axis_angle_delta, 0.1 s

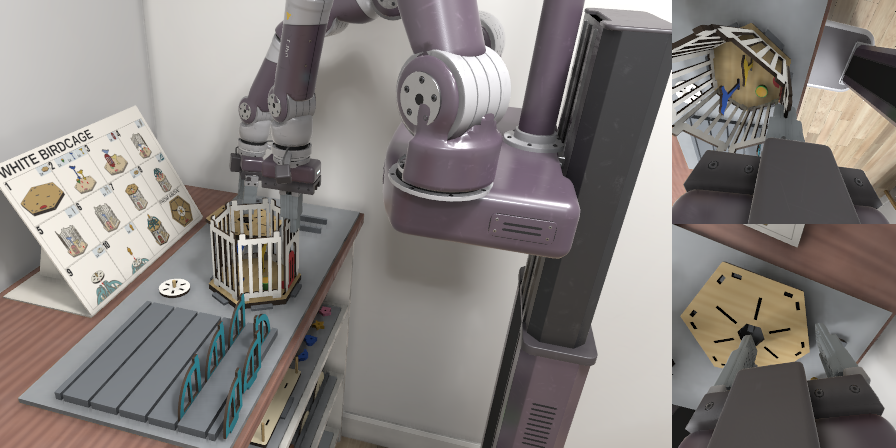R 532 -261 55, 11 9 -99, 50 -86 -2, 78. L 326 -4 158, -1 0 -100, -100 0 1, 3. Base. Camera 29 847 625, 22 -86 -46, -96 -27 4

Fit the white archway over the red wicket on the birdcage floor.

right position: 0.0 0.0 0.0
left position: 0.3 -0.1 -0.3; rotation: -0.69 -0.72 0.03 0.3; gripper: 0.0
base: 0.0 0.0 0.0
